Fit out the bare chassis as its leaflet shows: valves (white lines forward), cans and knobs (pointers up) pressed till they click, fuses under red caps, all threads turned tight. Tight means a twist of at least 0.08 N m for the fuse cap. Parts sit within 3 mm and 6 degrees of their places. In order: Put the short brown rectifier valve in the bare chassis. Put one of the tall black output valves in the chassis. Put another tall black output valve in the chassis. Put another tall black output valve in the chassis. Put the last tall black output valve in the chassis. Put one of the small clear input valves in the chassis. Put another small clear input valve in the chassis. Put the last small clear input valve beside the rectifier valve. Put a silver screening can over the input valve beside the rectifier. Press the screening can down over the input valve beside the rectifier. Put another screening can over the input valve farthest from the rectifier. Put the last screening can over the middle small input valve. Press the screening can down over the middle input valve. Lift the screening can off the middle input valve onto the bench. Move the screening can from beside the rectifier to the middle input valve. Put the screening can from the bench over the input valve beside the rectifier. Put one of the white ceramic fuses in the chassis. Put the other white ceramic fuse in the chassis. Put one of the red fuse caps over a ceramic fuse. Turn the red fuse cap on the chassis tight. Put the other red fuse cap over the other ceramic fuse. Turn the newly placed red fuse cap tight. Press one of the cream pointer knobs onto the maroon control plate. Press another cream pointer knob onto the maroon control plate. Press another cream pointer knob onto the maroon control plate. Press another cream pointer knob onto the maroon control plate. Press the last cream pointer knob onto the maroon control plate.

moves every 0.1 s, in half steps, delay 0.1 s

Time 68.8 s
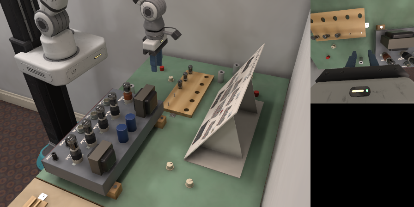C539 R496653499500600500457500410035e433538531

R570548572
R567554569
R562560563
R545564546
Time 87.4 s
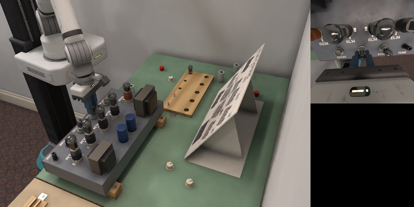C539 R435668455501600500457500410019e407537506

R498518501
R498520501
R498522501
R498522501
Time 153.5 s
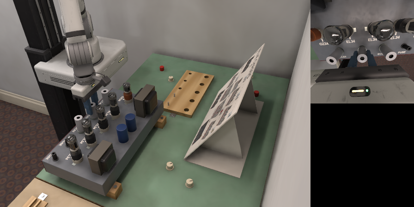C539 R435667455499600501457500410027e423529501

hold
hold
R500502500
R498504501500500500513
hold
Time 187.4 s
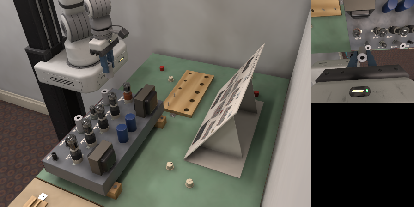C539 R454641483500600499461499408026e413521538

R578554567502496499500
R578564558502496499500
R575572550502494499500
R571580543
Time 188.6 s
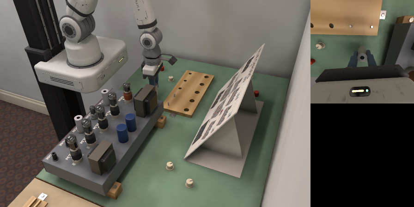C539 R488685505500600499467499406026e464538516

hold
hold
hold
hold
R500508500
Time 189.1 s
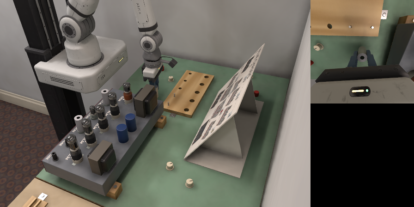C539 R488686505500600499467499406026e464538515

R497516499502500499500
R497518499503500501500
R500514500
R500512500
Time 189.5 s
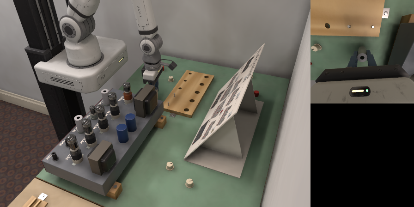C539 R488689505500600501467501406026e467541514

R500510500
R500510500
R500508500
hold
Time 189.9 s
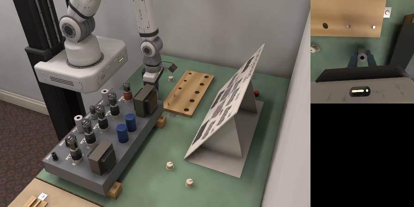C539 R488691505500600501467500406026e469542513

hold
R500504500500500500518
hold
hold
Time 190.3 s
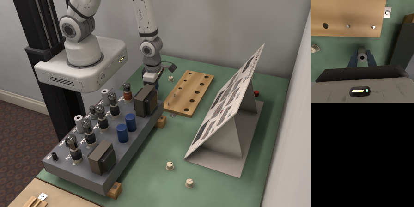C539 R488691505500600500467500406034e469542513

hold
hold
hold
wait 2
R500486500
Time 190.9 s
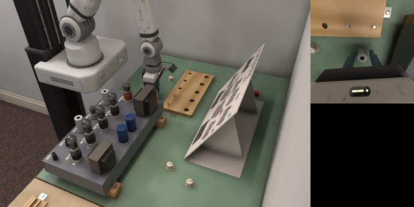C539 R488691505500600501467500406044e469542513

R500472500
R500454500
R500446500
R500454500
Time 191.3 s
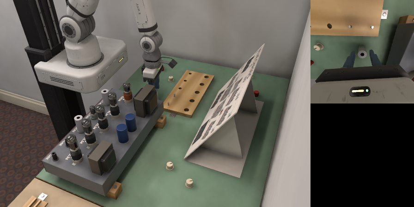C539 R488683505500600500467500406044e461537516

R500472500
R500488500
hold
hold
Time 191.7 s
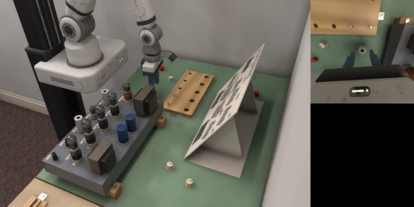C539 R488679505500600501467500406044e458534518

hold
B496500500
B487500500
B477500500
B474500500
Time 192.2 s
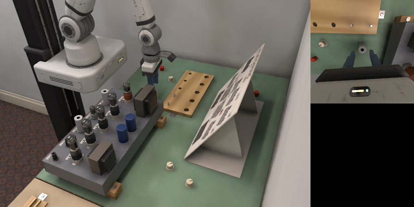C539 R485679506500600501467500406044e453534520

B480500500
hold
hold
hold
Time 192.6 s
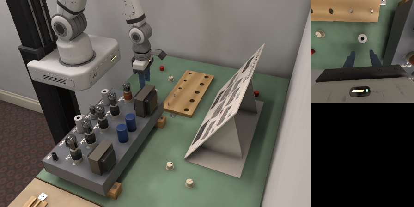C539 R479679509500600500467500406044e449534522

hold
hold
hold
R499486498500500500497
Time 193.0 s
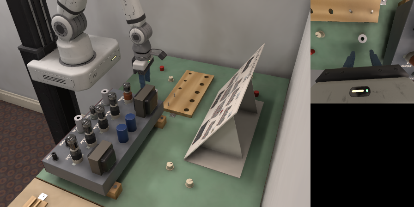C539 R479679509500600501467500406044e448534522

R492466495
R481440484
R468422470
R457414456
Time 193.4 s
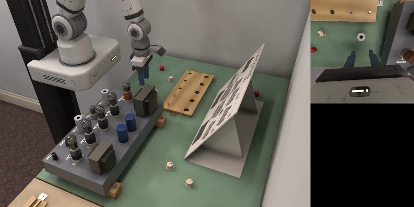C539 R477670507500600501467501406041e436528526

R447416448
R441422442
R436430438
R432440431498500501500
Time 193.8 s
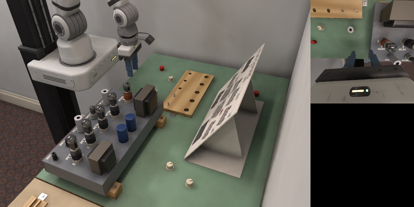C539 R465653496501600501467501406041e417523532

R426452426
R425474424498500501500
R431496425
R447526441
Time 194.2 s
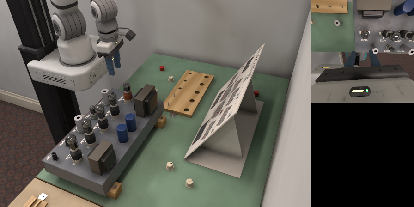C539 R450645481501600500467501406041e410522533

R464544461
R483542480
R493530493
hold
